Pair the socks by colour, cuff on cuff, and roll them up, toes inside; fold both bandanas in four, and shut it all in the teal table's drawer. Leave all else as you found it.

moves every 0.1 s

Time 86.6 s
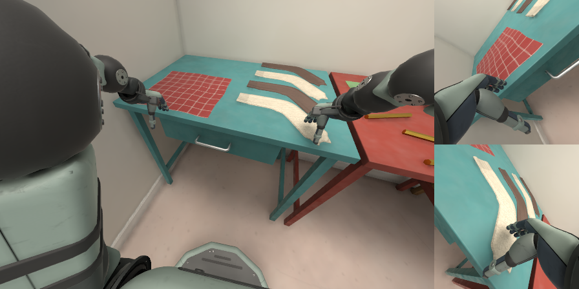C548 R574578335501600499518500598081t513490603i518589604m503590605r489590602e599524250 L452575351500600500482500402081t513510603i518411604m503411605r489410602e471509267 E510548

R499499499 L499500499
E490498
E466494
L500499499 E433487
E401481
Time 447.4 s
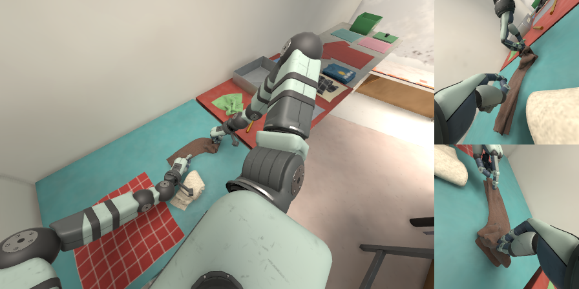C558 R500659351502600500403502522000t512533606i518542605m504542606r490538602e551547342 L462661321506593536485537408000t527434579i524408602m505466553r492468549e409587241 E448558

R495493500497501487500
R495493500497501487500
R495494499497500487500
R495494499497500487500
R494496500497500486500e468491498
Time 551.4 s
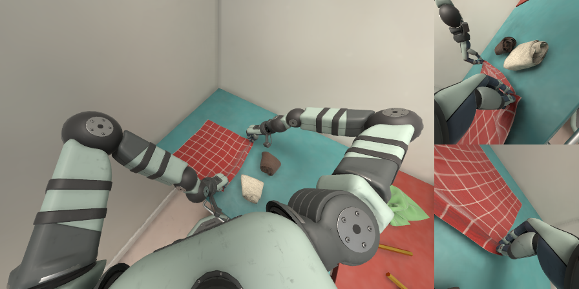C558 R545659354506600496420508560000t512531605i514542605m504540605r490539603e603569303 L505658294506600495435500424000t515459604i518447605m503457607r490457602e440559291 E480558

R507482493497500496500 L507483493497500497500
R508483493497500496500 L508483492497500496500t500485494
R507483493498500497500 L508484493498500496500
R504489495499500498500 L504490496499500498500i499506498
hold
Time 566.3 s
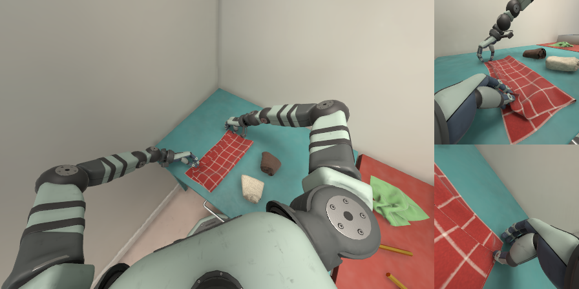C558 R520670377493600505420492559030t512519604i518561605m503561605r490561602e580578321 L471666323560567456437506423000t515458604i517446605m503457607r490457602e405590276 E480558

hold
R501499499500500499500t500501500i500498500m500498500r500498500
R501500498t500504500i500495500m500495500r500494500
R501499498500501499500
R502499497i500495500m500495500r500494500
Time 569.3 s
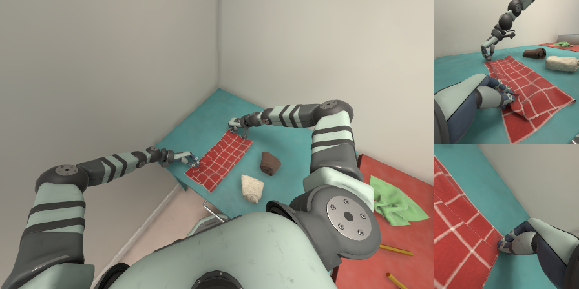C558 R522670376494600505420493560000t511535605i517541605m504540606r490540602e582578320 L471666323560567456437506423000t515458604i517446605m503457607r490457602e405590276 E480558

Rt502509497i501496498m499497498r500499500
Rt502516495i499490496m500494498
Rt503521492i498487494m501491497r500497500
Ri497488495
Rt501498500i500502501m499502500r500504500
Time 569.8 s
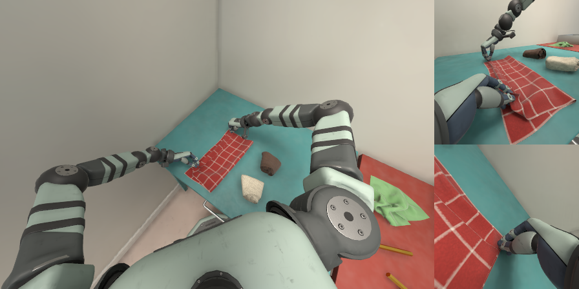C558 R522670376494600505420493560000t511539604i517540605m504541607r490538602e582578320 L471666323560567456437506423000t515458604i517446605m503457607r490457602e405590276 E480558

Rt501497500i502503501
Rm498502500
Rt500499499m499501499
Rt501502499i500499500m500500499
Rt501503499
Rt501504499i499498499m501499500
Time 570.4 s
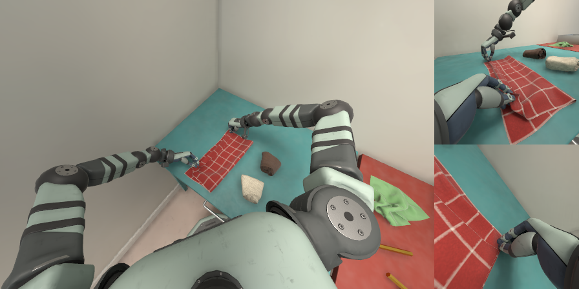C558 R522670376494600505420493560000t511537604i519543606m502543606r490542602e582578320 L471666323560567456437506423000t515458604i517446605m503457607r490457602e405590276 E480558

R500498498
R501495498
R501492497501500501500i500498499m500498499
R500491497
R500491497501499501500
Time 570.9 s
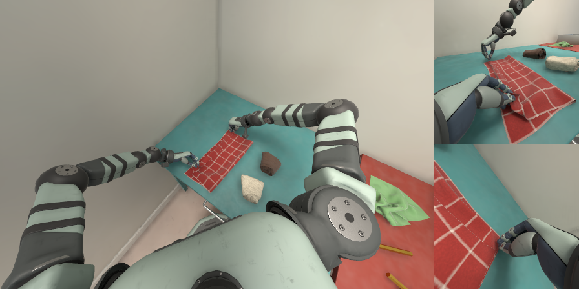C558 R522667375493600505420491560000t511537604i519543605m503542606r490542602e583576319 L471666323560567456437506423000t515458604i517446605m503457607r490457602e405590276 E480558

R501491497501499502500e505502498
R501494497
R500497498
Rm501498499
hold
hold
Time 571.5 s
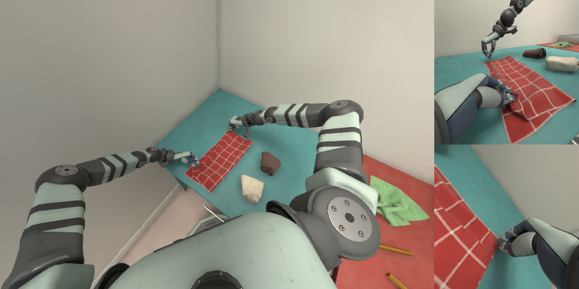C558 R523665375491599506420490559000t511537604i519543605m503542606r490542602e586576318 L471666323560567456437506423000t515458604i517446605m503457607r490457602e405590276 E480558

R494497486502500502500t501501499i499500500m500500499r500502500 L502495498
R489496473504500505500t500491501i500508502m500509501r500509501 L504491497499500500500
R488496468505500506500t500481501i500518501m500514500r500518501 L504489496
R487496468504500505500t500478500i501518500m500516500r500515500 L504490496
R486496468504500505500t500484500i499515499m500513499r500509499 L504490497500500499500
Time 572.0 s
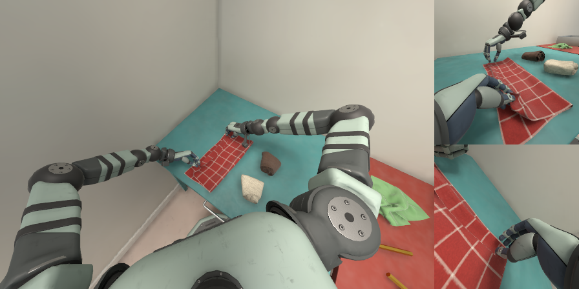C558 R517663363484598512421480558020t511523605i519556607m503554606r489556603e591577314 L473663322560566455437505423000t515458604i517446605m503457607r490457602e404587276 E480558

R486496469505500506500i499508499m500509500r500507499 L504490498
R487496469505500506500t501497500m500505500 L504490497499500499500
R487496469504500506500t501500500i499500500 L504490496
R486497468504500506500 L505489496
R486497468505500506500 L504490497
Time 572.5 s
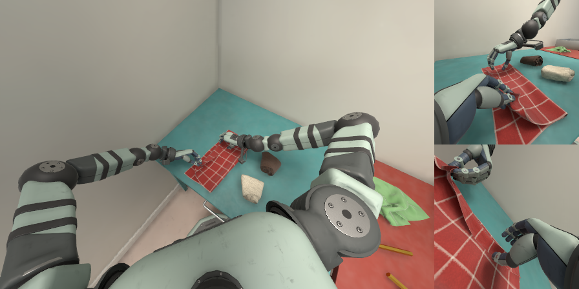C558 R509661346473594520425467556035t512515604i518563606m503563606r489563602e596581311 L476657321561565454437505423000t515458604i517446605m503457607r490457602e403583276 E480558

R487496469505500506500e501515496 L504491497500500499500
R488497471504500506500e500515497 L504491497499500499500
R492498482e497510500 L502494498
R497499493e499504500 L500497499
Re498501501
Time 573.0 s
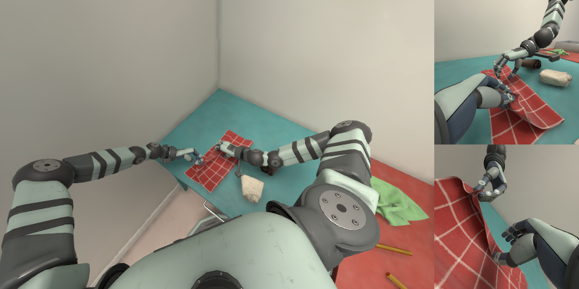C558 R504660336466591525428458555035t512516604i518563606m503563606r489563602e596587309 L478654321561564454437505423000t515458604i517446605m503457607r490457602e402581276 E480558

hold
hold
R495502497503500503500t500499501i500501500m500501500r500501500 L500500498
R489505495505500506500t500495500i500505499m500505499r500505500
R487506494505500507500t500492500i500508500m500508500r500508500
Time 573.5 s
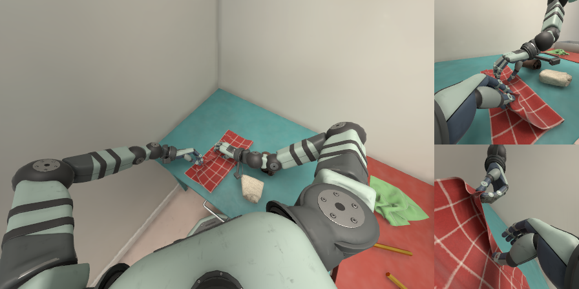C558 R502661335463588528429453553037t512514605i518564606m503564605r489565602e593590310 L478654321561564454437505423000t515458604i517446605m503457607r490457602e402581276 E480558

R487506494505499507500t500490500i500510500m500510500r500511500
R488506494506499507500t500491500i500509500m500509500r500509500
R488505495506500506500
R487503500503500504500r500502500
R485501506
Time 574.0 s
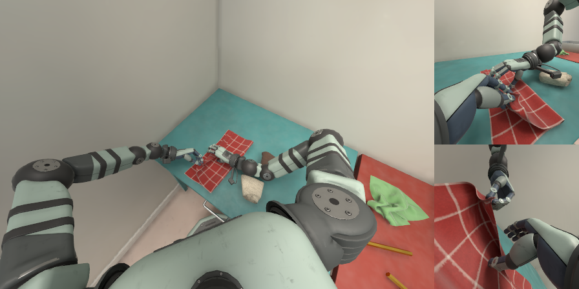C558 R495664334453581535435441548060t512503605i518575605m503576605r489576602e586600312 L478654321561564454437505423000t515458604i517446605m503457607r490457602e402581276 E480558

R484500509
R486500510
R494500511
R502500514
R506499516
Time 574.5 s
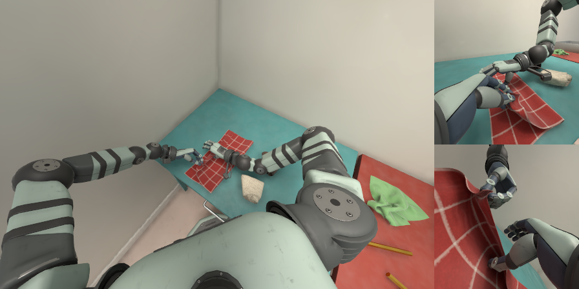C558 R491665340453581535435441548060t512503605i518576605m503576605r489576602e582599315 L478654320561564454437505423000t515458604i517446605m503457607r490457602e403581276 E480558

R506499516
R508499516e505496499
R510499515
R511500515
R511499515
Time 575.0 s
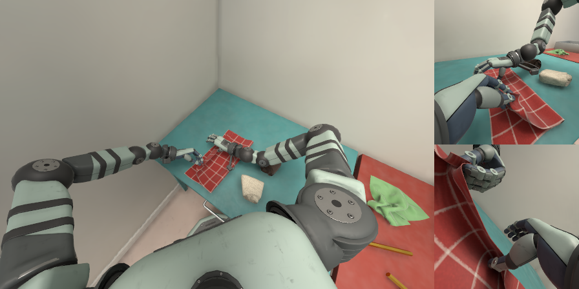C558 R495665350452581535435441548060t512503605i518576605m503576605r489576602e585596314 L478654320561564454437505423000t515458604i517446605m503457607r490457602e402581276 E480558

R511499515
R512499516
R511499516
R510499514
R506499508
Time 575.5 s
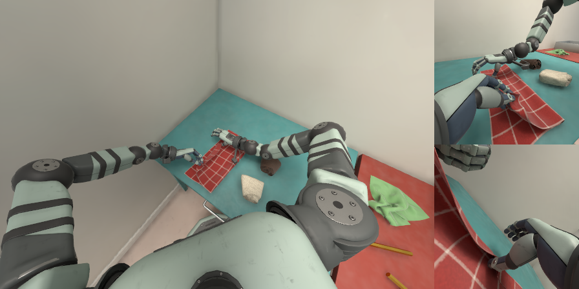C558 R501665359452581535435441548060t512503605i518576605m503576605r489576602e586594314 L478654320561564454437505423000t515458604i517446605m503457607r490457602e402581276 E480558

hold
hold
hold
R502499504
R505499509
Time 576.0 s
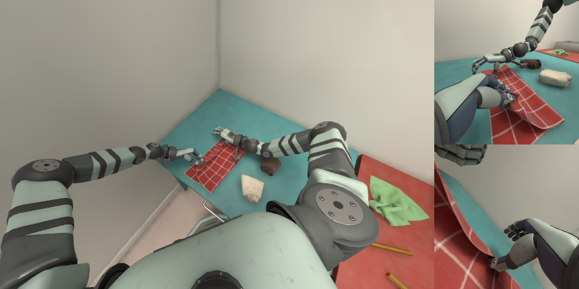C558 R503665361452581535435441548060t512503605i518576605m503576605r489576602e586593314 L478654320561564454437505423000t515458604i517446605m503457607r490457602e402581276 E480558

R506499511
R506499511500501499500
R505498511
R505498510
R506499511
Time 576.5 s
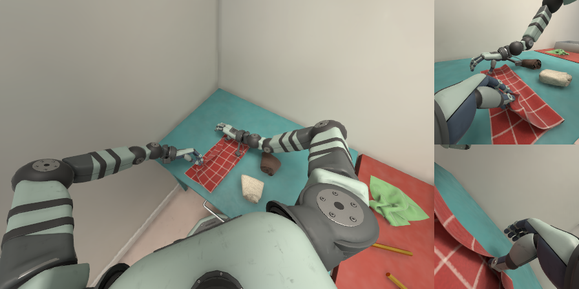C558 R506665367453581535435441549060t512503605i518576605m503576605r489576602e586592315 L478654320561564454437505423000t515458604i517446605m503457607r490457602e402581276 E480558

R507499511
R508499511
R509499512
R508499512
R508499511
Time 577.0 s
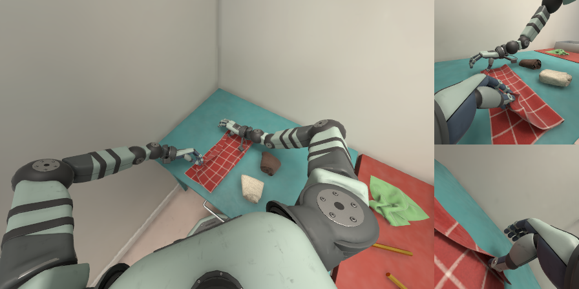C558 R510665374453581535435441548060t512503605i518576605m503576605r489576602e585592315 L478654320561564454437505423000t515458604i517446605m503457607r490457602e402581276 E480558

R508499511
R507498510
R504498506
hold
R500499499
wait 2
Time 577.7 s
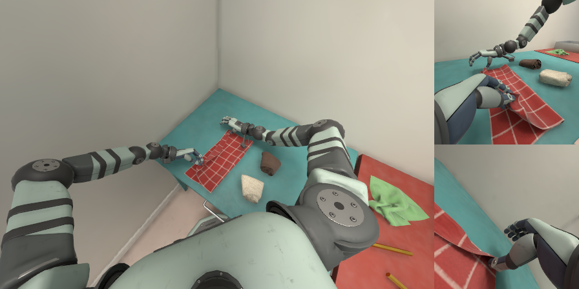C558 R513665378453581536435441548060t512503605i518576605m503576605r489576602e585592315 L478654320561564454437505423000t515458604i517446605m503457607r490457602e402581276 E480558

R501500499t500501500i500498500m500498500r500498500
R502500500t500504500i500495500m500495500r500495500
R502500499
R501501498t500504500i500495500m500495500r500495500
R502501497t500504500i500495500m500495500r500495500
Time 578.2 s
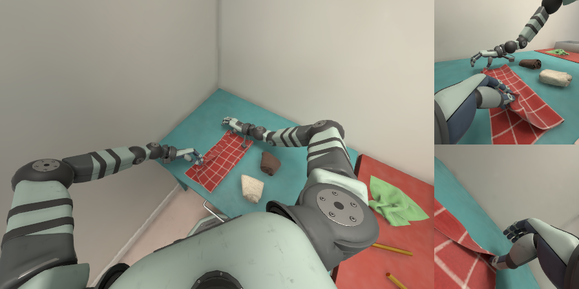C558 R514665378453581536435441548051t512507605i518570605m503571605r489571602e585593315 L478654320561564454437505423000t515458604i517446605m503457607r490457602e402581276 E480558

R502501497t500504500i500495500m500495500r500495500
R502501497t500504500i500495500m500495500r500495500
R501501497t500504500i500495500m500495500r500495500
R502501497t500504500i500495500m500495500r500495500
R502501497t500504500i500495500m500495500r500495500
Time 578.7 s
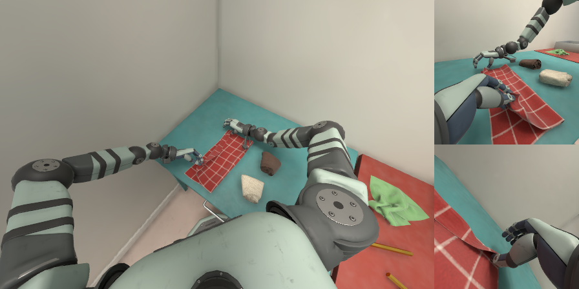C558 R515667377453581536435441549038t512513605i518563605m503563605r489563602e585593315 L478654320561564454437505423000t515458604i517446605m503457607r490457602e402581276 E480558

R502501497t500504500i500495500m500495500r500495500
Rt500504500i500495500m500495500r500495500
R501500498t500505500i500495500m500495500r500495500
R502501497t500505500i500495500m500495500r500495500
R502501497t500505500i500495500m500495500r500495500
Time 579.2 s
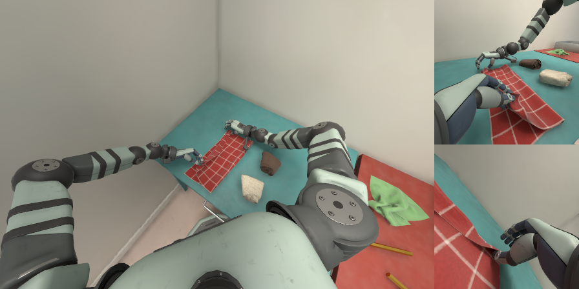C558 R516668376453581536435441549024t512519605i518555605m503555605r489555602e586594314 L478654320561564454437505423000t515458604i517446605m503457607r490457602e402581276 E480558

R502501497t500505500i500495500m500495500r500495500
Rt500505500i500495500m500495500r500495500
R501501497t500505500i500495500m500495500r500495500
R501501497t500505500i500495500m500495500r500494500
R502501497t500506500i500494500m500495500r500494500
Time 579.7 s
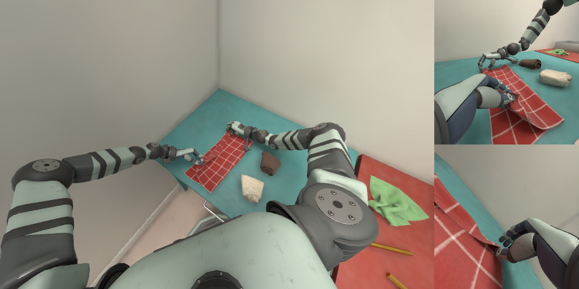C558 R517668376453581536435441549010t513526605i518548606m503548605r489548602e586594314 L478654320561564454437505423000t515458604i517446605m503457607r490457602e402581276 E480558

R502501497t500506500i500494500m500495500r500494500
Rt500506500i500494500m500495500r500494500
R501500498t500506500i500494499m500495500r500494500
Rt500506500i500494498m500495500r500495500
Rt500507499m500494499
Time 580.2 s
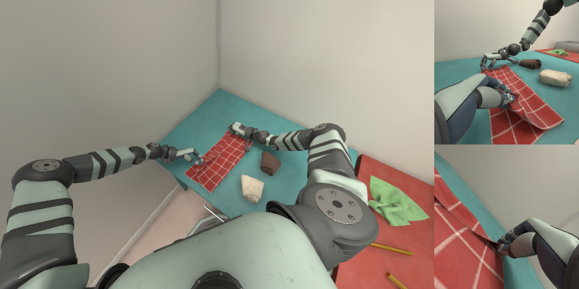C558 R518669375453581536435441549000t512530606i518542605m503543606r489539603e586595314 L478654320561564454437505423000t515458604i517446605m503457607r490457602e402581276 E480558

Rt500506499i500497499m500498499
Rt501512496i499493498m501496498
Rt501518493i498489496m501494497
Rt502522491i498487494m501493496
hold
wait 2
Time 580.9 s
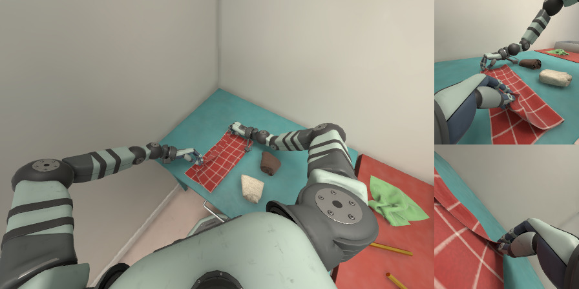C558 R518669375453581536435441549000t513533605i518541605m503541606r489538603e586595314 L478654320561564454437505423000t515458604i517446605m503457607r490457602e402581276 E480558

hold
R501493498496500495500e506488500 L500498498
R502488497491500490500e511474501 L501497497500500499500
R502485496490501487500e509470502 L501496496499500498500
R502486495490501486500 L500496496499500498500e497503497
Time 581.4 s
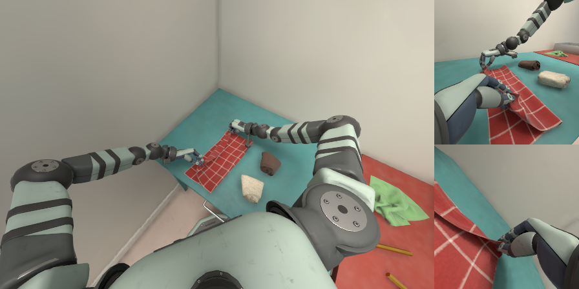C558 R519665374466591526428458555000t513533605i518541605m503541605r489538603e590586314 L478653320562563453437505423000t515458604i517446605m503457607r490457602e402581276 E480558

R502485496489501487500 L500495496499500498500e497504497
R502487496489501487500 L501496496
R502487496490501487500 L501496497500500499500
R502487496489500487500 L501496497499500498500
R502487496489500487500 L501496496
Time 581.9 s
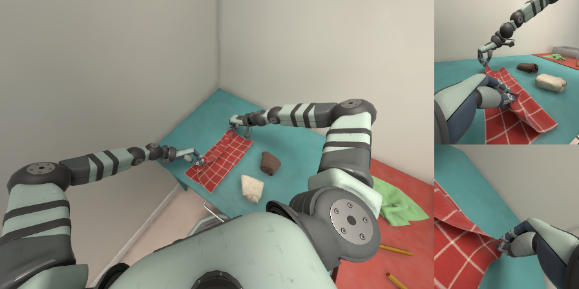C558 R522658372490599507422488561000t513533605i518542605m503541605r489538603e590573316 L479651318564560452437505423000t515458604i517446605m503457607r490457602e400582275 E480558

R502487496490501487500 L501496496499500498500
R503489495490501487500 L501495496
R503490496490501487500 L501495496499500498500
R503490497490501487500 L501495496499500498500
R503490496489501487500 L501495496499500498500
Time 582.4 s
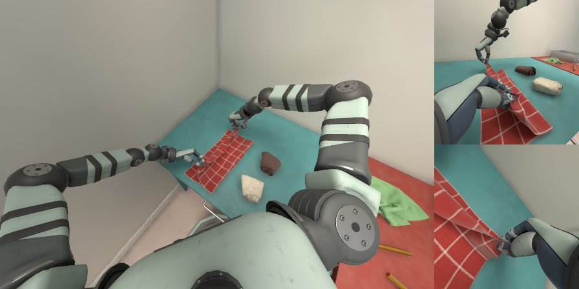C558 R525653370514598488424519562000t513534605i519542605m503541605r489538603e581563320 L480649317566557451437506422000t515458604i517446605m503457607r490457602e400582274 E480558

R503491496489501487500 L500495496499500498500
R503492496490501488500 L500495496498500498500
R503491496490500488500 L501495495
R503491496490500487500 L501494495499500498500
R503492496490501487500 L501494496499500498500
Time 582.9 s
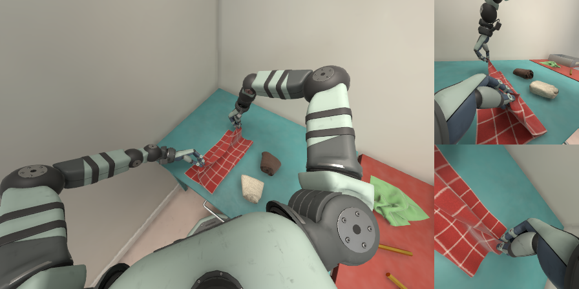C558 R528648368536588469432548556000t513534605i519542606m503541605r489538603e565557325 L480646315568553450438506422000t515458604i517446605m503457607r490457602e398581273 E480558

R503492496490501488500 L501495496499500498500
R504492495490500488500 L501495496499500498500
R503493496490500488500 L501495496499500498500
R502495497 L501497497499500499500
hold
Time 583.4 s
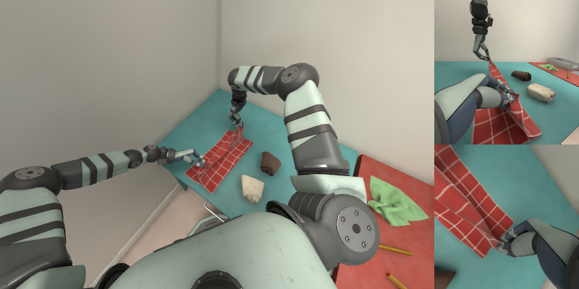C558 R530645366550575456443566548000t513535605i519542606m503541605r489538603e549556326 L481644314570550449438506422000t515458604i517446605m503457607r490457602e398582272 E480558

R502499498500500499500
hold
L500499499
hold
hold
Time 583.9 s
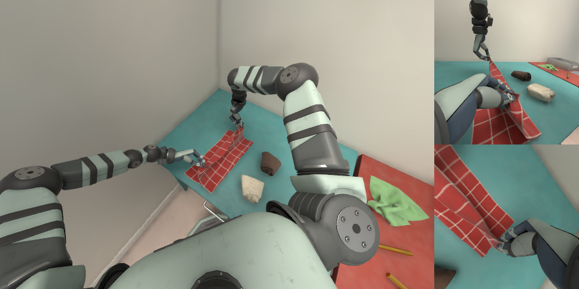C558 R530645366550574456443567548000t513535605i519542606m503541605r489538603e548556326 L481644314569550448438506422000t515458604i517446605m503457607r490457602e398581272 E480558

hold
hold
R502499498498500498500 L500499498499500499500
R503499498497500496500 L499498496498500498500
R502499499496500495500 L498498496498500497500
R502498499496500495500 L499498496
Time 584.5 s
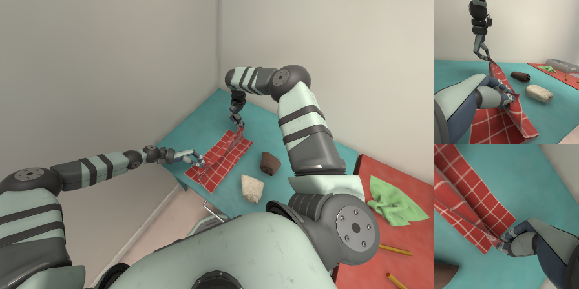C558 R531645366554570453447572545000t513535605i519542606m503541605r489538603e543558327 L481643313571547447438506422000t515458604i517446605m503457607r490457602e397582271 E480558

R503498499496500495500 L499498495498500498500
R503499498497500496500 L500498495498500497500
hold
R501499498
L500498499
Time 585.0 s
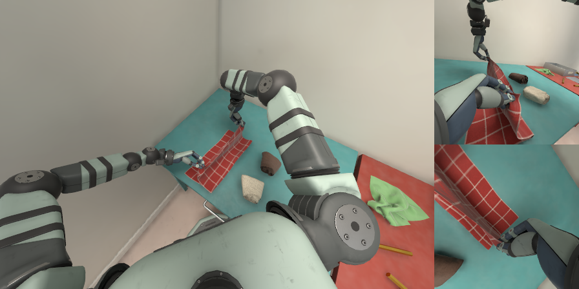C558 R532644366558565450451576542000t513535605i519543606m503541605r489538603e538560326 L481643312572544446438507422000t515458604i517446605m503457607r490457602e397584270 E480558

hold
hold
L500500499
R501499498
R502499498
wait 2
